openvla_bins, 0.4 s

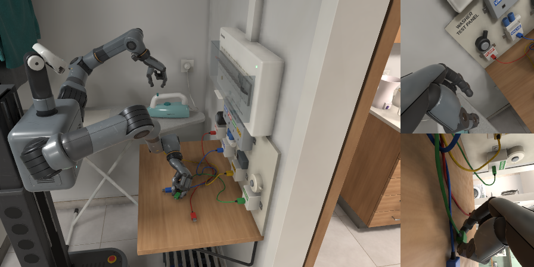R -91 242 1168, -30 94 -18, 81 16 -56, 6, tips 16 30 124, 25 62 125, 6 44 75, -13 40 67. L -207 -238 1395, -8 83 55, -98 3 -19, 18, tips 16 -23 124, 26 -71 125, 6 -43 75, -13 -40 67. Base. Camera 815, 3 -87 -50

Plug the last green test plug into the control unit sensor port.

128 127 128 128 128 128 0 129 138 125 127 120 125 128 128 126 128 128 126 128 128 128 128 128 128 48 128 128 128 128 128 128 128 128 128 128 128 128 128 128 128
